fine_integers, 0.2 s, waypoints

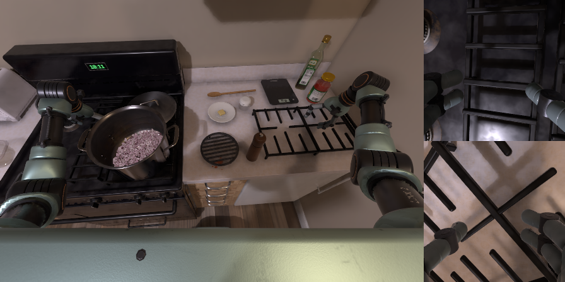R 610 -474 1004, 16 23 -96, -54 -79 -28, 58, tips 0 -38 146, 12 37 147, -12 37 147. L 588 536 1021, 28 24 -93, 8 -97 -23, 66, tips 0 42 142, 12 -40 142, -12 -41 143. Base. Head 0 57. Camera 124 0 1582, 54 0 -84, 0 -100 0
61028,-47424,100363,-27420,8456,-1200,5796,0,-3841,14569,1152,3664,14685,-1151,3667,14652,58778,53621,102089,-28728,-621,-4236,6567,0,4219,14156,1152,-4034,14228,-1152,-4082,14256,0,0,0,2,9984

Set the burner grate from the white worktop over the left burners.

61243,-47093,97779,-27425,8449,-1209,5787,0,-3846,14578,1151,3683,14709,-1152,3662,14676,58788,53627,102069,-28730,-620,-4235,6604,0,4247,14158,1151,-4014,14267,-1152,-4097,14251,5,-2,1,9,9984
